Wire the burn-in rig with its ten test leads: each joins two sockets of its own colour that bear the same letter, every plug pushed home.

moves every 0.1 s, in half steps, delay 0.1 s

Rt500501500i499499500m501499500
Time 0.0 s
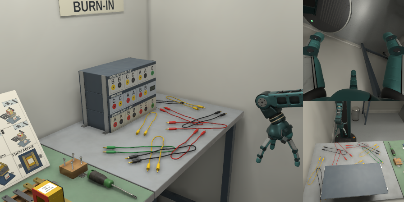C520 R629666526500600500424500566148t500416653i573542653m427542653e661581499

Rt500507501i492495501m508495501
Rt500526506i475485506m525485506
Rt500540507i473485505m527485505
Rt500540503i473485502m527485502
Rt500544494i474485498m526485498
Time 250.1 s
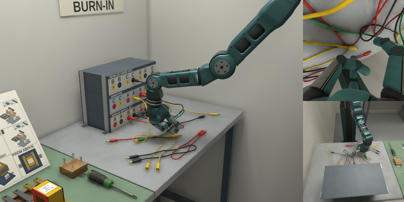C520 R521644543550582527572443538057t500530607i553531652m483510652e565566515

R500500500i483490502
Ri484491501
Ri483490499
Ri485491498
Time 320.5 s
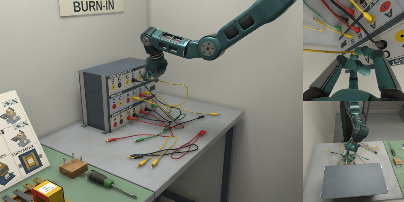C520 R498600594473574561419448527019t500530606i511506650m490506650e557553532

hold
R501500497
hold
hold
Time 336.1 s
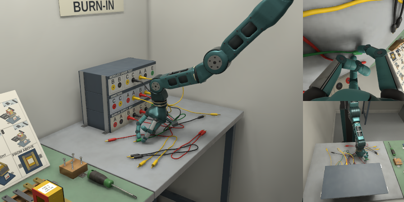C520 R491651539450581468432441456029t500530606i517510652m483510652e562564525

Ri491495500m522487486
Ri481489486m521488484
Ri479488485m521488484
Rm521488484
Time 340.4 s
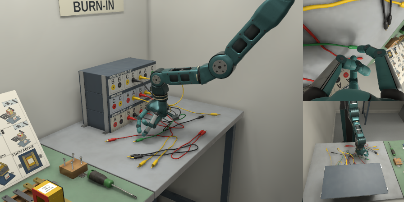C520 R492644539451581468432441456029t500530606i517510653m483510653e566568523

R501500502
hold
R498500501
hold
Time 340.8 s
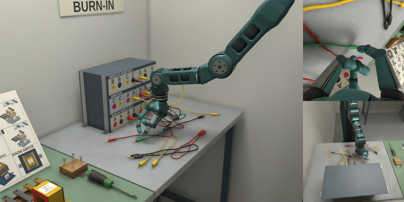C520 R492644539451581468432441456029t500529606i517510653m483510653e566568523

hold
R496516500500498500500
R493532499
R495530498500498500500
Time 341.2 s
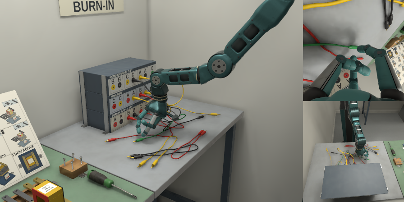C520 R492645539451581468433441456029t500530606i517510653m483510653e565567524

R497518499
R500510500
hold
R502502499
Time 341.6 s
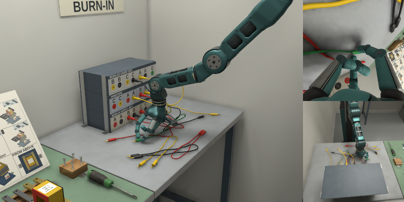C520 R491650539451581467433441455029t500530606i517510653m483510653e561564525

hold
hold
hold
Ri481489492m518490493
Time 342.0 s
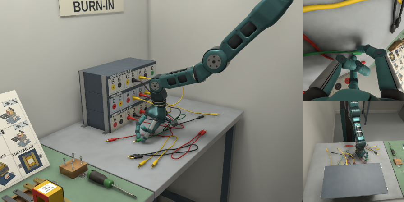C520 R491650539451581467433441455029t500530606i517510653m483510653e561563525

Ri478487486m522487486
Ri479488485m522488485
Ri479488484m521488484
hold
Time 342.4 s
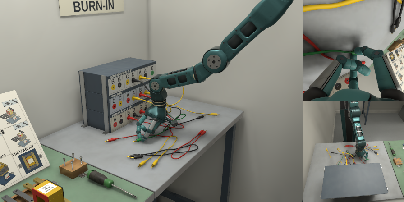C520 R491650539451581467433441455019t500529606i510506650m489506650e561563525

hold
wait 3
Ri501501496m502499495
Ri511506498m494503497
Ri511506498m489506498
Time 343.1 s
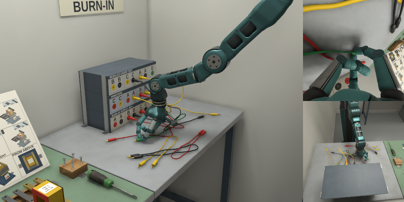C520 R491650539451581467433441455021t500530606i512507648m489506649e561563525

Ri514508500m487507501
Ri503502503m495503504
Ri497498504m501499504
Ri494496503m504498503
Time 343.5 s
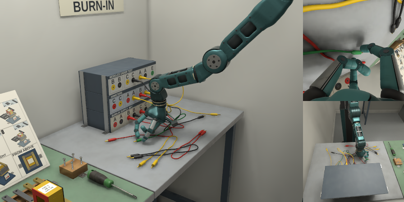C520 R491650539451581467433441455037t500530606i523513649m479512650e561563525

Ri495497502
Rm502499501
hold
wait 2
R503500501500502500500
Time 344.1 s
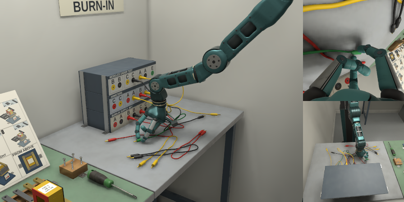C520 R491650539451581467433441455030t500530606i517510652m482510653e561563525

R505500502500504500500
hold
hold
hold
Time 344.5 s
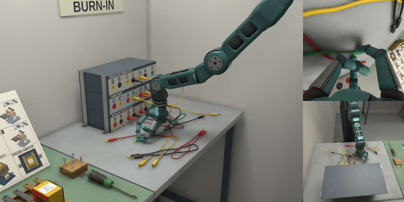C520 R492650539450581468432441456030t500530606i517510652m483510653e562565525

hold
hold
R500502500
hold
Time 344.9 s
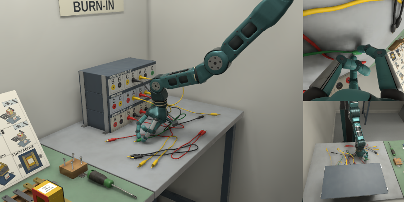C520 R492650539450581468432441456030t500530606i517510652m483510653e562565525

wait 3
Rm501500500
hold
hold
Rm502499499
R499498498
hold
R500500500m499500500
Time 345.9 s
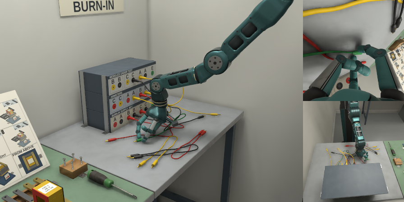C520 R492650539450581468432441456029t500530606i517510652m484509652e562564525

hold
hold
R500500500i497498500m503498500
Ri480488489m520489489
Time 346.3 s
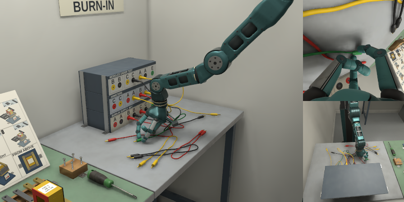C520 R492650539450581468432441456029t500530606i517510652m483510652e562564525

Ri482490490m522487486
Ri486492493m521488484
Ri479488484m521488484
hold
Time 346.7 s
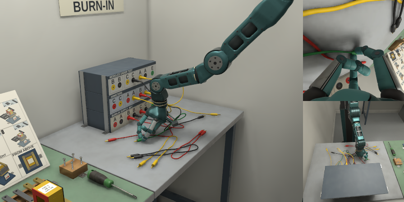C520 R492650539450581468432441456019t500530606i511507651m490506649e562564525

hold
hold
hold
R500494500
R500486500
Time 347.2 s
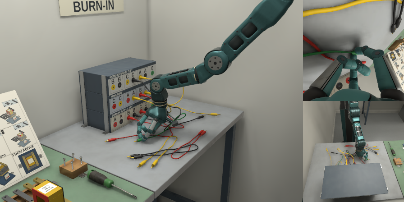C520 R492650539450581468432441456019t500530606i511506650m490506649e562565525

R500478500
R502472499
R500464500496504506500
R504460500493510513500
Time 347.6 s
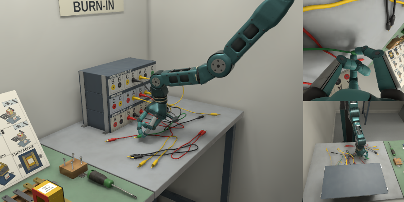C520 R492645539450580468432441457019t500530606i511506650m490506649e565567523

R521452498490516516500
R539444494489520519500
R558444491490526521500
R572452491490530521500
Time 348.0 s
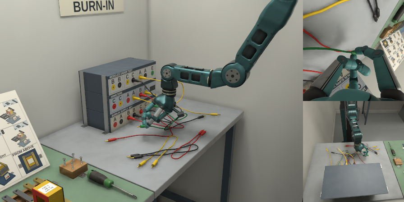C520 R497634538436571471436430470019t500530606i511506650m490506649e578575519

R578460495494534519500
R580464498496536513500
R581470504497538508500
R580478512499540503500
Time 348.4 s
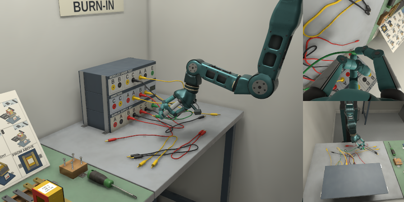C520 R514624538423562487439422489019t500530606i511506650m490506649e600583509

R581482518500542500500
R579484523499542498500
R576488531499540498500
R573488542499540498500
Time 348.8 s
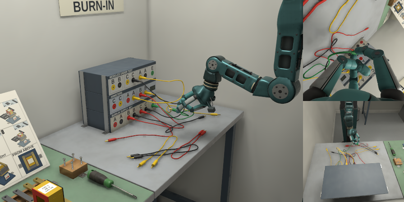C520 R532620543423562511438422509019t500529606i511506650m490506649e615583499

R564488551500538500500
R555488560502536499500
R548488565502532499500
R546488569503530501500
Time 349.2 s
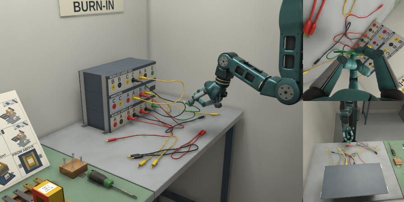C520 R546618555429563532443422526019t500530606i511506650m490506649e619583493

R545490571504528500500
R543490572506526499500
R540488571506522499500
R536482572508518498500
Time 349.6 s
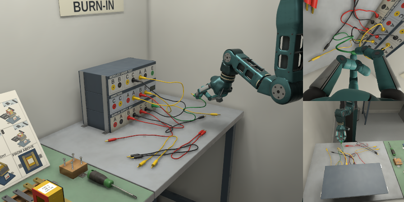C520 R556615572437561548449421534019t500530606i511506650m490506649e615583494

R516476572510514497500
R493468575510510497500
R474464573509508496500
R463466570511506495500
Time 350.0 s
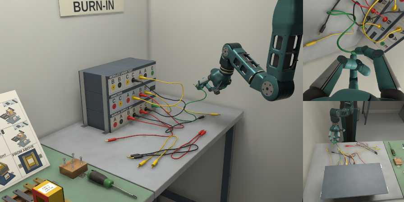C520 R558609588443558558451419533019t500530606i511506650m490506649e610584503

R454468564511504495500
R449472559508502494500
R439478553506500490500
R429482545502496486500
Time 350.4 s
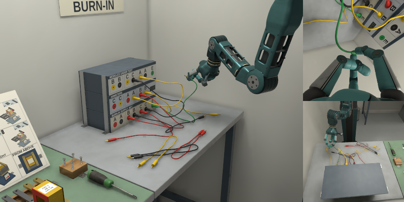C520 R548603602447557563448420529019t500530606i511506650m490506649e602582517

R421486535497494481500
R419488530493494477500
R418490523489494474500
R417492522488494477500
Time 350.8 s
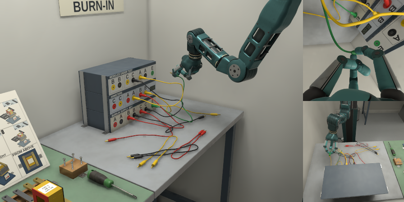C520 R530600610454567559435430529019t500529606i511506650m490506649e587574532

R419496525487496479500
R423500530487500482500
R450502521489502487500
R483502506
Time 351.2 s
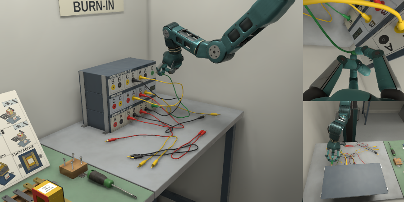C520 R513599615464578551425443534019t500530606i511506650m490506649e568559545

hold
hold
hold
R500500500
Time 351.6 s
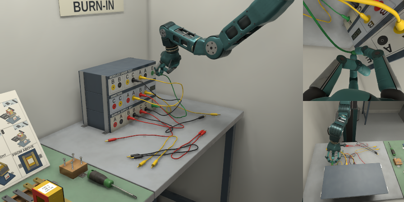C520 R513600615465579551425444535019t500530606i511506650m490506649e566555547

hold
R500500500
hold
hold
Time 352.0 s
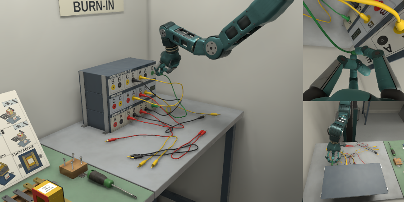C520 R513600616465579551425444535019t500530606i511506650m490506649e566555547

R500500500
R496500500499502498500
R494500501
R496500502
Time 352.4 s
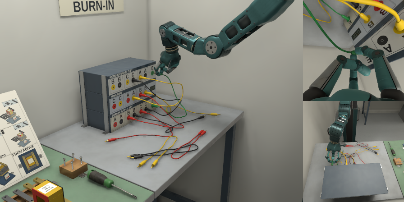C520 R512600616466579551425445535019t500530606i511506650m490506649e565555547

hold
hold
hold
hold
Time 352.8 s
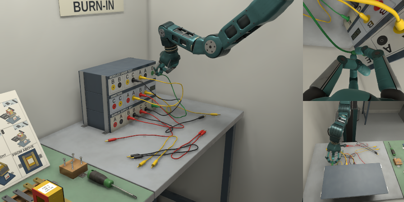C520 R512600616466579551424445536019t500529606i511506650m490506649e565554547

hold
R497502499
hold
R498500501
hold
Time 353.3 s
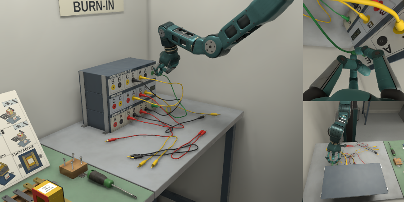C520 R512600616466579551424445536019t500530606i511506650m490506649e565554547

hold
hold
R498498501499500498500
R496498502
hold
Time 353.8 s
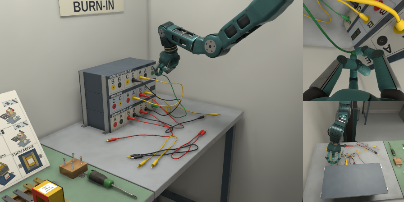C520 R512600616466580550424445536019t500529606i511506650m490506649e564553547

hold
hold
R499500503
R497500504
hold
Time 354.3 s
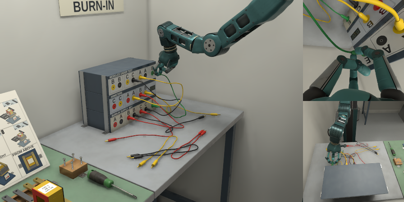C520 R511600616467580550424446536019t500530606i511506650m490506649e564553548

hold
hold
R498500501
hold
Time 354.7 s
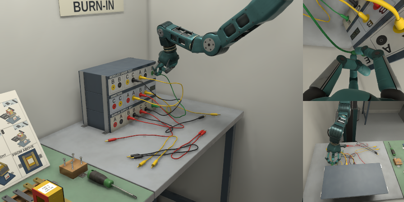C520 R511600617467580550424446536019t500529606i511506650m490506649e564552548

hold
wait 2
R495500503
R491500504
R490498507
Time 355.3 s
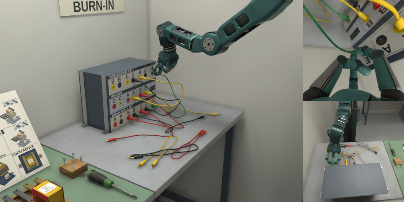C520 R510600617467580550424446536019t500530606i511506650m490506649e563551548

R490498507
hold
R495500503
hold
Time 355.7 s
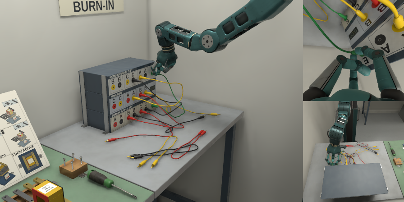C520 R509600618467580550424446536019t500530606i511506650m490506649e562549549

hold
hold
hold
hold
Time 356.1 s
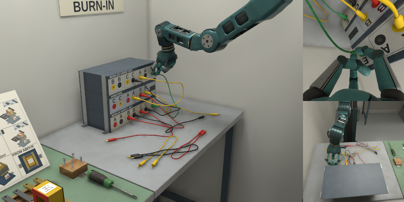C520 R509600618467580550424446536019t500530606i511506650m490506649e562549550

hold
hold
Ri493496494m507496494
Ri511507498m489506498
hold
